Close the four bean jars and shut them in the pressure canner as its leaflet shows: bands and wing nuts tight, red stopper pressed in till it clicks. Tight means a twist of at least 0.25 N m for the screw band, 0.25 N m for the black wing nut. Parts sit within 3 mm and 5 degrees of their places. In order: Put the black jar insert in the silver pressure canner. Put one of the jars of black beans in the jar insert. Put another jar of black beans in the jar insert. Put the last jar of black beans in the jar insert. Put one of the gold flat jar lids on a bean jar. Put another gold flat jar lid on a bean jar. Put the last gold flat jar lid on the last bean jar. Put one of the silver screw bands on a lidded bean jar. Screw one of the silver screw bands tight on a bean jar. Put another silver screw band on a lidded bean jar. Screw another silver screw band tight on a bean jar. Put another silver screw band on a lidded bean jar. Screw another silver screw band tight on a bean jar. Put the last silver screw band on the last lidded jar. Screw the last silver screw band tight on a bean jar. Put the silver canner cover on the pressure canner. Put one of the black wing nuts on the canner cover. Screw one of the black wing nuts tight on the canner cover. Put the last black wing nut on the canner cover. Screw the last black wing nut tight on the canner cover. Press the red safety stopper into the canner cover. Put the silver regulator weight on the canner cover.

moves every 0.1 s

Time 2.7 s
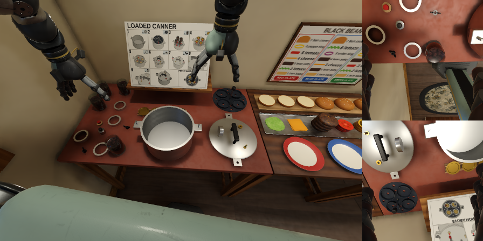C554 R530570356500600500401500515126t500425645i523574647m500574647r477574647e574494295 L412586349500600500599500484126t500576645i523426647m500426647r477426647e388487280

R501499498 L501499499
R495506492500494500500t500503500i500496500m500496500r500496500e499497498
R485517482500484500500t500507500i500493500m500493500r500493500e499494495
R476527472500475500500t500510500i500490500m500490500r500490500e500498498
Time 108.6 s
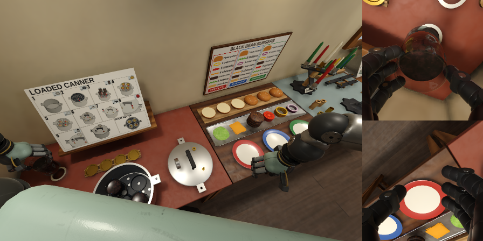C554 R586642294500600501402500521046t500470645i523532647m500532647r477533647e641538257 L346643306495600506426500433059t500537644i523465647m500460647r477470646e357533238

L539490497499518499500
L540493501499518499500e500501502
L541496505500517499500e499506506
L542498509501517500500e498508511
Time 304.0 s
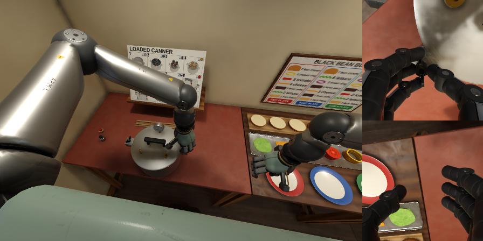C554 R585641294500600501402499521046t500470645i523532647m500532647r477533647e640537257 L503645325501600499434502575012t500514644i523494646m500485645r477496646e438537332

L503500499
L503501500
L502501501
L500501502
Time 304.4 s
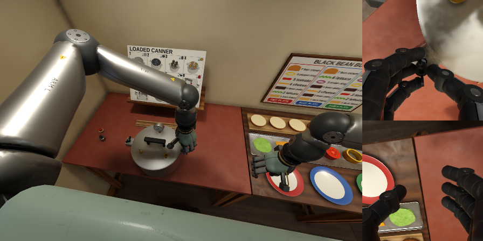C554 R585641294499600501402499521046t500470645i523532647m500532647r477533647e640537257 L505645326501600498434502575012t500514644i523494646m500485645r477495646e439538332

L499501503
L497501503m500510497r500502499
L496501502
L496500501
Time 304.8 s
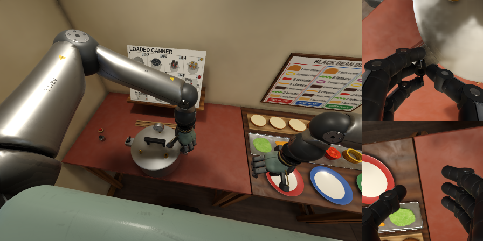C554 R585641294499600501402499521046t500470645i523532647m500532647r477533647e639537257 L504645327501600498434502575012t500513644i523495646m500484646r477495646e439538332

L495499500
L495499499m500512496r500503499
L495500498
L497500498
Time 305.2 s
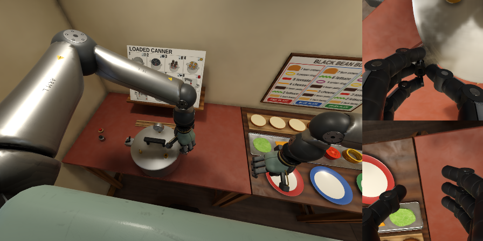C554 R585641294499600501402499521046t500470645i523532647m500532647r477533647e639537257 L503645327501600498434502575012t500513644i523495646m500484646r477495646e437538332

L499499498
L499499498
L499500498
hold
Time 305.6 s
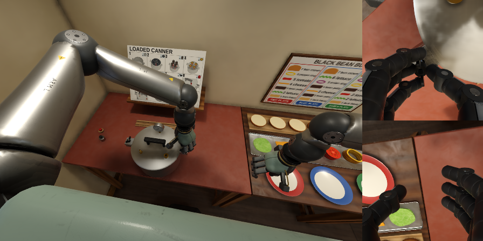C554 R585641294500600501402499521046t500470645i523532647m500532647r477533647e639537257 L504645326501600498434502575011t500513644i523496646m500484646r477496646e438538332

hold
hold
L498501499
L498504499
L499505499
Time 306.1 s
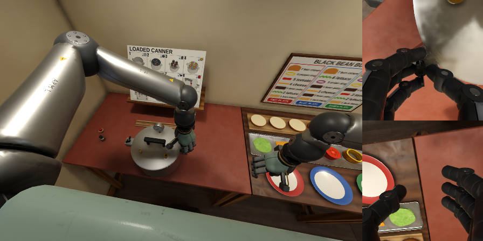C554 R585641294499600501402499521046t500470645i523532647m500532647r477533647e639537257 L504647326501600498434502575011t500513644i523496646m500484646r477496646e438538332

L499505499
L498505499
L498505499
L498499499t500493498i500501500m500513495
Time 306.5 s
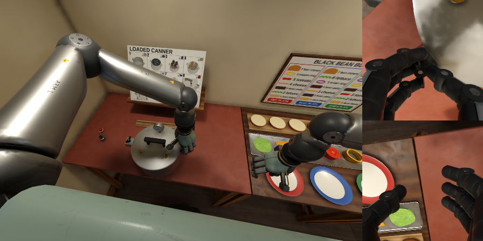C554 R585641294499600501402499521046t500470645i523532647m500532647r477533647e639537257 L504648326501600499434502575011t500513643i523496645m500484646r477497646e439540332

hold
L499499499
hold
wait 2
Lt500496499m500507498r500501500
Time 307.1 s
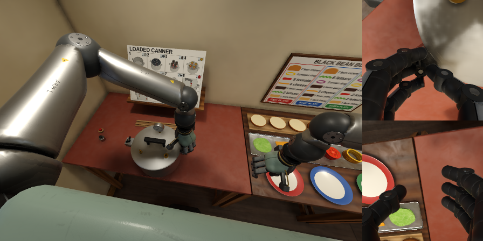C554 R585641294499600501402499521046t500470645i523532647m500532647r477533647e639537257 L504647326501600498434502575013t500514644i523496646m500483646r477496647e439539332

Lt500499500i500501500m500501500r500501500
Lt500501500i500499500m500499500r500499500
hold
L498500499t500501500i500498500m500499500r500498500
Lt500501500i500498500
Lt500505500i500494500m500496500r500495500
Lt500509500i500488500m500490500r500487499
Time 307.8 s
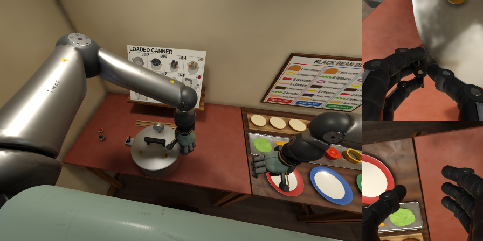C554 R585641294499600501402499521046t500470645i523532647m500532647r477533647e640537257 L504648326501600498434502575016t500515645i523493646m500482646r477494647e439540332

Lt500512500i500484500m500488500r500485499
Lt500512500i500484500m500489500r500484500
Lt500508500i500488501m500494500r500488501
Lt500503500m500498500
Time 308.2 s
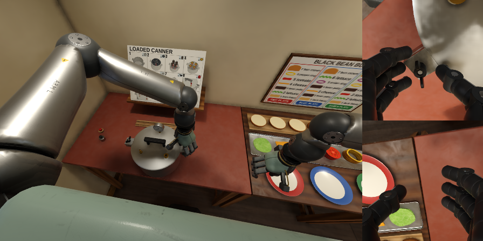C554 R585641294500600501402499521046t500470645i523532647m500532647r477533647e640537257 L504648326501600498434502575040t500527645i523477646m500470646r477477646e439540332

Lm500501500
Li500499500m500502500
Lm500503500
Lm500503500
Lm500503500
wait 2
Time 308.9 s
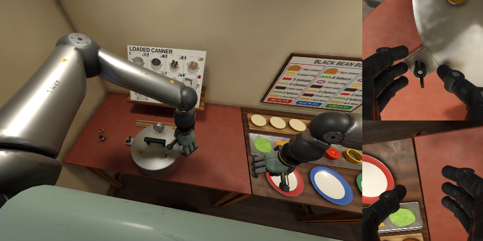C554 R585641294499600501402499521046t500470645i523532647m500532647r477533647e640537257 L504648326501600498434502575037t500528645i523474647m500473646r477474647e439540332

L509496499499500498500
L519493498498500497500
L520494495498500498500
L516498492
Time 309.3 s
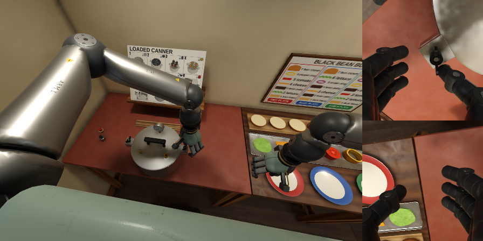C554 R585641294500600501402499521046t500470645i523532647m500532647r477533647e640537257 L511646325503600496434505575038t500529645i523474647m500474646r477474647e442540332

L512499489
L508499485
L503499482
L498500482t500496500
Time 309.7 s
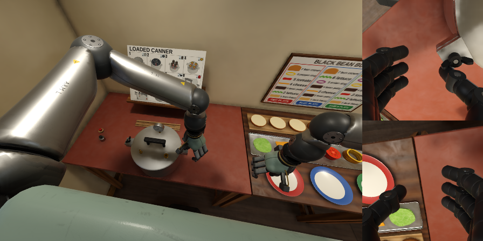C554 R585641294499600501402499521046t500470645i523532647m500532647r477533647e639537257 L514646319504600496434505575039t500531645i523474647m500474646r477474647e446541332

L491500483
L486500487t500496500
L482500492
L480500498e485497500
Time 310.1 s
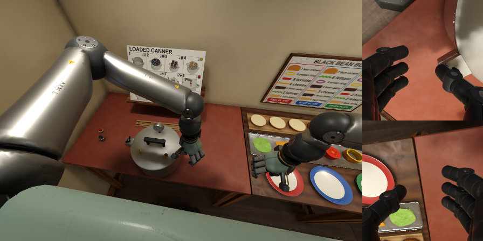C554 R585641294499600501402499521046t500470645i523532647m500532647r477533647e639537257 L509646315504600496434506575034t500525645i523474647m500474646r477474647e442541332

L481500505e484495500
L484500510t500502500
L490500514t500503500
L495500516t500504500
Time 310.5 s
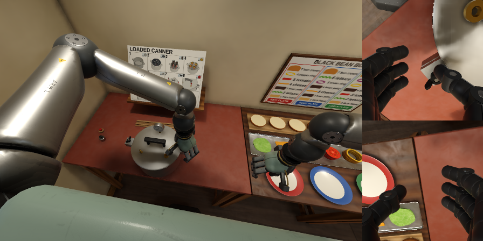C554 R585641294500600501402499521046t500470645i523532647m500532647r477533647e640537257 L505646320504600496434506575033t500524644i523474647m500474646r477474647e437540332

L501500516t500505500
L507500514t500505500
L512500510t500505501
L515499505t500504501
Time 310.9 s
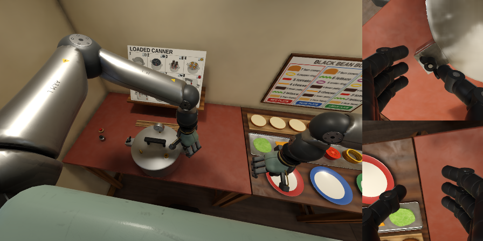C554 R585641294500600501402499521046t500470645i523532647m500532647r477533647e640537257 L508646325504600496434506575038t500529645i523474647m500474646r477474647e440540332

L516499498
L515499492
L511499488t500499500
L507500484t500497499
